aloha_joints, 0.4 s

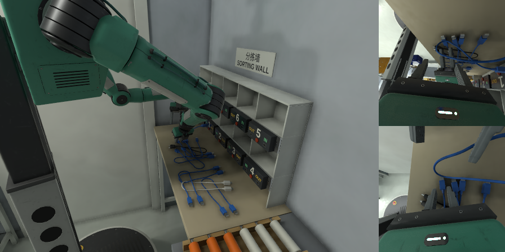R joints 57 7 -107 66 81 -26 -25, 544 127 35, 7 57 -82, 99 -12 0, 26. L joints 31 12 -15 60 55 -111 64, 573 184 117, -44 -52 -73, 77 -64 -1, 70. Torso joints 861. Base. Camera -1 -775 605, 51 75 -42, 83 -56 1
[0.549, 0.208, -0.258, 1.055, 0.961, -1.941, 1.119, 0.64, 1.002, 0.130, -1.869, 1.155, 1.411, -0.459, -0.431, 0.23, 0.861, 0.000, 0.000, 0.000]

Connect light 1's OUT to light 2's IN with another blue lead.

[0.548, 0.208, -0.258, 1.054, 0.961, -1.941, 1.118, 0.64, 1.026, 0.135, -1.867, 1.177, 1.445, -0.472, -0.461, 0.23, 0.861, 0.000, 0.000, 0.000]
